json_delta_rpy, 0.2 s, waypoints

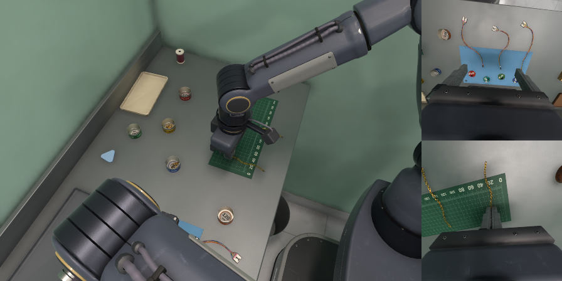R 494 -132 14, 0 0 -100, 14 99 0, 1. L 507 189 153, 0 0 -100, 0 100 0, 110. Camera 402 225 622, 20 -51 -83, -93 -37 0

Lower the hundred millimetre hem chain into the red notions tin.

{"right": {"position": {"x": -9.5, "y": 1.4, "z": 9.8}, "rotation": {"roll": 0.0, "pitch": -0.7, "yaw": 0.0}, "grip": 0.00}, "left": {"position": {"x": 0.1, "y": -0.1, "z": 0.0}, "rotation": {"roll": 0.0, "pitch": -0.1, "yaw": 0.0}}}
